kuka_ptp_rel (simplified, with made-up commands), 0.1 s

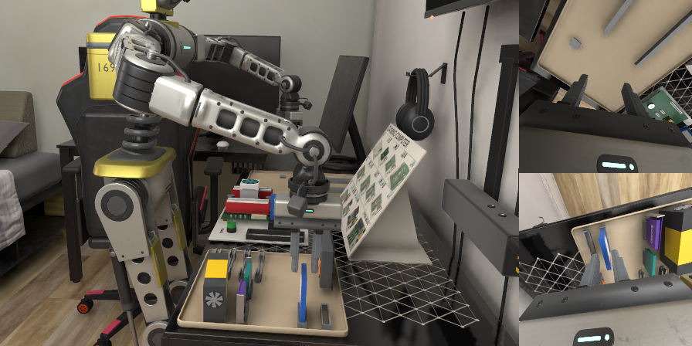R joints 57 70 -75 76 84 -72 95, 424 -493 870, 0 0 -100, -100 0 0, 23. L joints 90 76 -112 105 -96 69 -123, 381 392 911, 0 0 -100, 47 -88 0, 62. Torso joints 478. Base. Camera 392 -1267 1228, -6 97 -25, 100 7 2

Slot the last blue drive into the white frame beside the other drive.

R: PTP_REL {A1 -0.62, A2 -0.64, A3 -0.11, A4 -0.92, A5 -0.07, A6 0.80, A7 -0.29}
